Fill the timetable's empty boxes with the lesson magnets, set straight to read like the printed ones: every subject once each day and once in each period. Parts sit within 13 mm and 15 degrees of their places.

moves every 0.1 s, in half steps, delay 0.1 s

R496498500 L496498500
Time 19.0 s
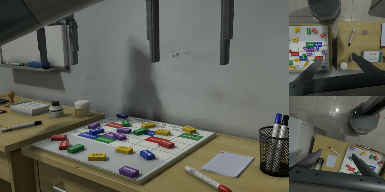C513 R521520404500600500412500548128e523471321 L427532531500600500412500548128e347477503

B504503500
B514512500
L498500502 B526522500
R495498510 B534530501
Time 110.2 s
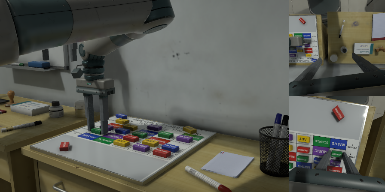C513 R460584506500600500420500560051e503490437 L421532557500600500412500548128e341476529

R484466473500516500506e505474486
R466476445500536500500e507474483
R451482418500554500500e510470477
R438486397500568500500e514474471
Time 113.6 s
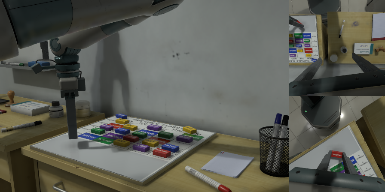C513 R452579483500600500469500595044e508482426 L421532557500600500412500548128e341476529

R612494600500452498500
R614496602500450498500
R612500602502450498500
R612504600502450498500
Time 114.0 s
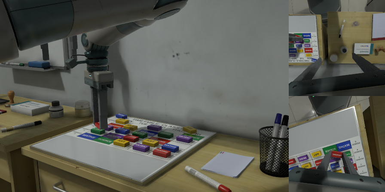C513 R472578501499600499443500582044e508486428 L421532557500600500412500548128e341476529

R610510599502450498500e476540548
R603514593502454498500e469540556
R580516575502462498500
R556514551502474498500
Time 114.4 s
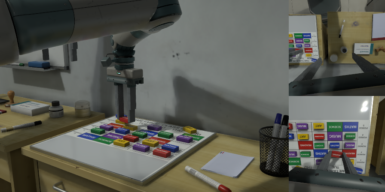C513 R489581517499600499423500564044e504492435 L421532557500600500412500548128e341476529

R530508527
hold
hold
hold
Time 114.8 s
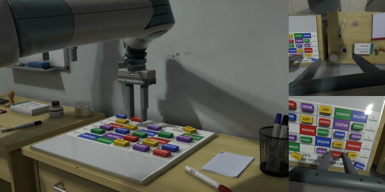C513 R493582520500600500420500560044e503494438 L421532557500600500412500548128e340476529

R498500500500498498500
hold
hold
hold
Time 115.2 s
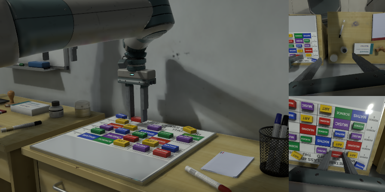C513 R493582521500600500419500559044e503494438 L421532557500600500412500548128e340476529

R496508498
R496520500
R496524500
R498520500
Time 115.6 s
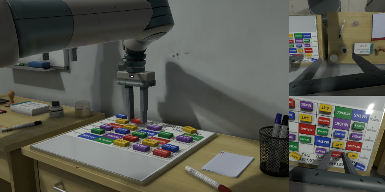C513 R493586521500600500419500559044e503496438 L421532557500600500412500548128e341476529

R498510498
R498504498500500500507
hold
R498496498
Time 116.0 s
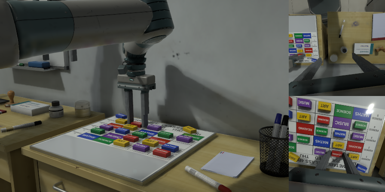C513 R493587521500600500419500559051e503497439 L421532557500600500412500548128e341476529

R498478500
R496458502
R491454511502504498500
R482462527504508498506
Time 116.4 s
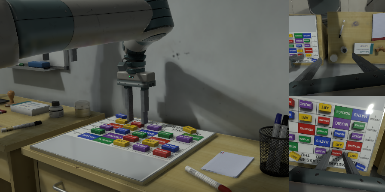C513 R492582521500600500419500559051e502495438 L421532557500600500412500548128e340476529

R463474557506518497500e456490553
R446482590507528493500e427498578
R433494611509534491500e406508597
R430504615509534491500e393522602
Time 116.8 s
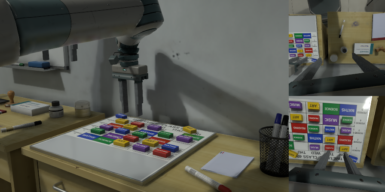C513 R483579537504600504430500572057e493493449 L421532557500600500412500548128e341476529

R442514592509528491500
R461518561507520493500
R479512530
R493506511
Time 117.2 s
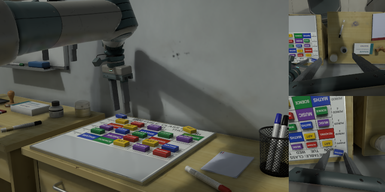C513 R477581547508599506438501579057e480497459 L420532557500600500412500548128e340476529

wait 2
R498498498
hold
R498504498
R498514498
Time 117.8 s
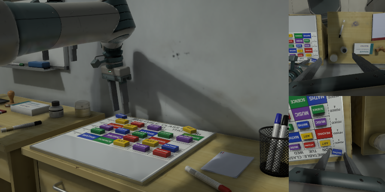C513 R477582548509599506439500579057e480497460 L420532557500600500412500548128e340476529

R498522498
R498522498
R498516498
hold
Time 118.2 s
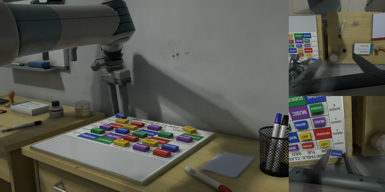C513 R477586548509599506439500579057e480500460 L420532557500600500412500548128e340476529

hold
hold
R500498498500500500493
hold
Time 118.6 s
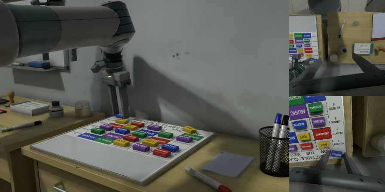C513 R477586548509599506439500579053e480500460 L420532557500600500412500548128e340476529

hold
hold
R498498498500500500491
hold
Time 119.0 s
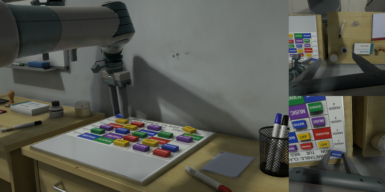C513 R477586547509599506439501579044e480500460 L420532557500600500412500548128e340476529

R498494500
R500478498
R502460496
R509458487502498500500
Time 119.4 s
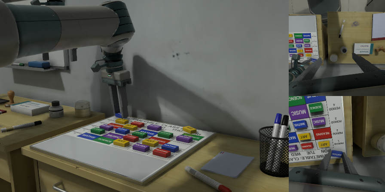C513 R477583548509599506439500579044e480499460 L420532557500600500412500548128e340476529

R520468474502496500500
R542478447500492500500e549478460
R566482425500488500500e571476438
R584484407500486502500e585476421
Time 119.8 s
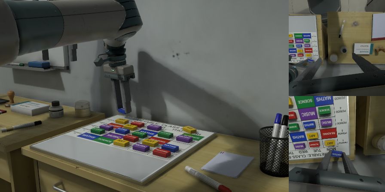C513 R483579541509599507435500576044e488494453 L420532557500600500412500548128e340476529

R591488397500484502500
R593492393500484502500
R593496395498482500500
R593502395498482500500e568502403
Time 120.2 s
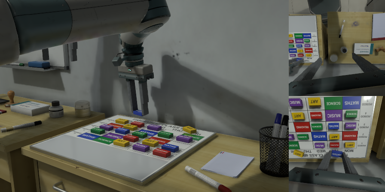C513 R499578524507599508428499570044e504491436 L421532557500600500412500548128e340476529

R593504395498482500500e560502407
R591510397500484500500
R584514403500486500500
R567516423500488500500
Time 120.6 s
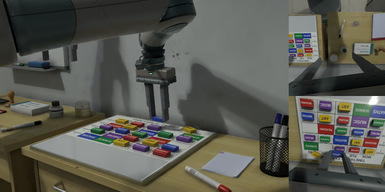C513 R515580507506599509422500562044e515491418 L421532557500600500412500548128e341476529

R545514445498492500500
R522508472
hold
R500498496
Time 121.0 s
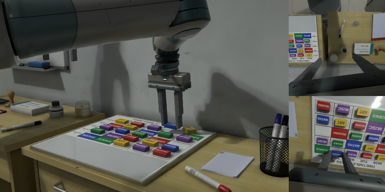C513 R521582500506599508420500559044e518493412 L421532557500600500412500548128e341476529

hold
hold
hold
R496508502
R496518504
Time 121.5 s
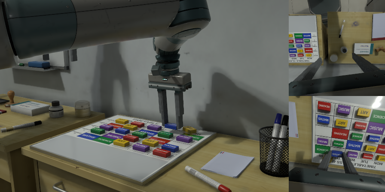C513 R521583500506599508420500560044e518493412 L421532557500600500412500548128e341476529

R496524502
R498518500
R498512500
R498504500500500500507
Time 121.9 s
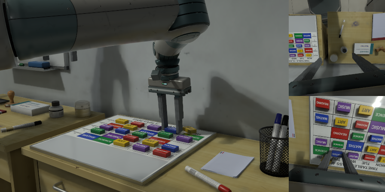C513 R521586501506600508420500559044e518496412 L421532557500600500412500548128e341476529

hold
hold
hold
R498494498e498496504
R496476498e498488502
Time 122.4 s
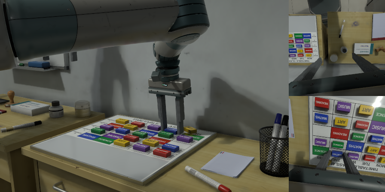C513 R521586501506600508420500559051e517496413 L421532557500600500412500548128e341476529

R498458498502502498500e498478502
R508458501500510498500
R524470502500522500506
R552486506500544500500
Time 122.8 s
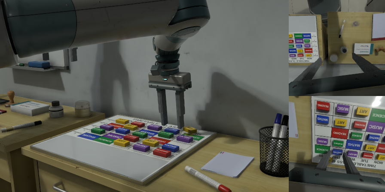C513 R524580501507599508425500566057e517492412 L421532557500600500412500548128e341476529

R574498508500562500500
R570504508500560500500
R552506504500546500500
R528504502500526498500
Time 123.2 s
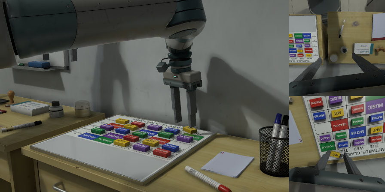C513 R534581502508600505447500585057e516494416 L421532557500600500412500548128e341476529

hold
hold
hold
hold
R498510500
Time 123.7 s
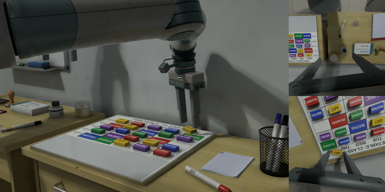C513 R536582502509599505452500587057e516495417 L421532557500600500412500548128e341476529

R498520502e493508511
R498524502
R498518500502500500493
hold
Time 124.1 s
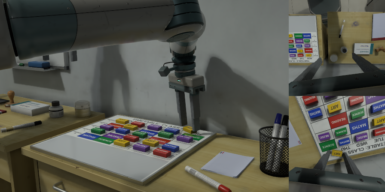C513 R536585503509599505451500587057e515496418 L421532557500600500412500548128e341477529

R498504498
hold
R498498500500500500491
hold
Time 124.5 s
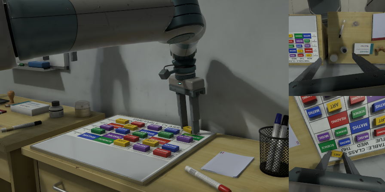C513 R536586503509599506451499587043e515496417 L421532557500600500412500548128e341476529

R498494500
R496476498
R496458496
R491454485500494500500
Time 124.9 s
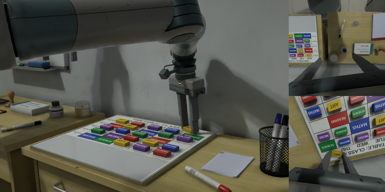C513 R536584503509599506451499587044e516495417 L421532557500600500412500548128e341477529

R483464468500486500500
R469476433498472500500
R454482400500458500500e534484398
R444494375500448500500e536490375
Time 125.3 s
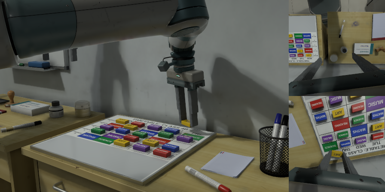C513 R533579496509599506443500582044e520491406 L421532557500600500412500548128e341476529

R442506373500448500500e530498374
R450516396498456502500e520508403
R464518429498470502500e511510439
R479514462498484502500
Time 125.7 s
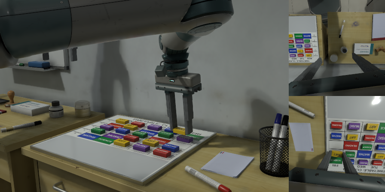C513 R525580476507599509422500563044e524491387 L421532557500600500412500548128e341476529

hold
hold
hold
hold
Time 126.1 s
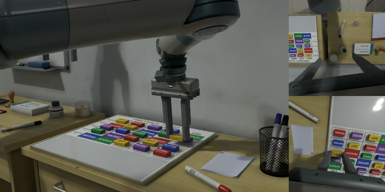C513 R523582473506599508419500559044e524492385 L421532557500600500412500548128e341476529

R498508498500496500500
R498520500
R498524500500496500500
R498520500
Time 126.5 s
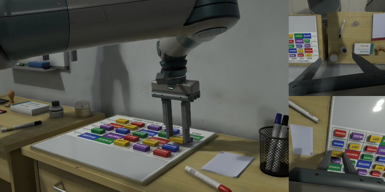C513 R523585473506599508418500558044e524493386 L421532557500600500412500548128e341476529

hold
R496502500502500498510
R496498500500500498506
hold
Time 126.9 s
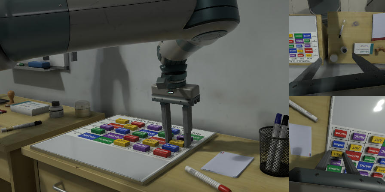C513 R523586473506599509418500558050e524494386 L421532557500600500412500548128e341476529

hold
R498494498
R498476498
R498458498
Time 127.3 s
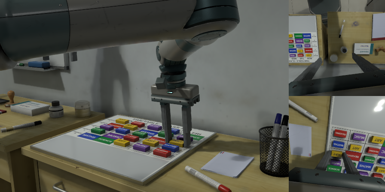C513 R523586473506599508418500558050e524494386 L421532557500600500412500548128e341476529

R496446500
R494442500500500500540
R488418501500500502540e496468502
R478390502498500502540e492450503
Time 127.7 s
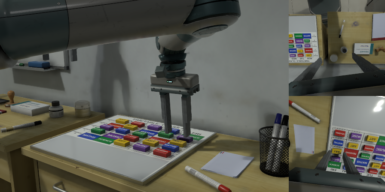C513 R523576473506599509418500557079e524490384 L421532557500600500412500548128e341476529

R457372507496500504540
R439370509494500503538
R417386513490500505500
R405408514489500507500
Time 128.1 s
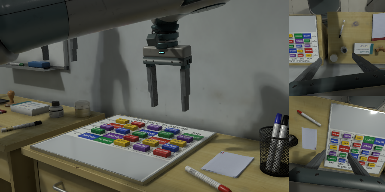C513 R512553475503600505418500558122e522480386 L421532557500600500412500548128e341476529

R411442513489500507500e482462553
R431468510492500505500e484472545
R459488505
R480494502
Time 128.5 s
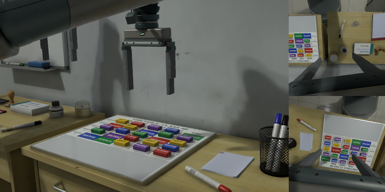C513 R502548477501600500418501557128e519475393 L421532557500600500412500548128e341476529

R492498499500500502500
hold
hold
hold
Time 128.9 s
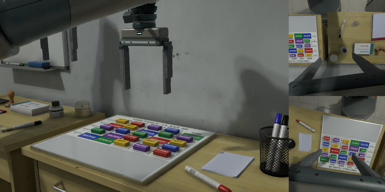C513 R501548477500600500418500557128e519475393 L421532557500600500412500548128e341476529

hold
hold
hold
hold
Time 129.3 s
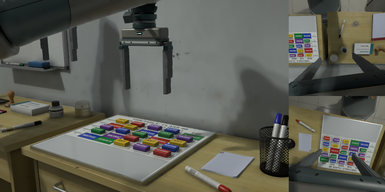C513 R501548477500600500418500557128e519475393 L421532557500600500412500548128e341476529

hold
hold
hold
hold
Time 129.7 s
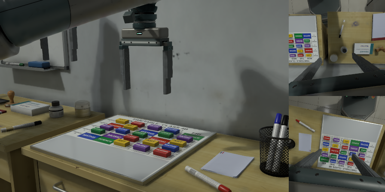C513 R501548477500600500418500557128e519475393 L421532557500600500412500548128e341476529

done
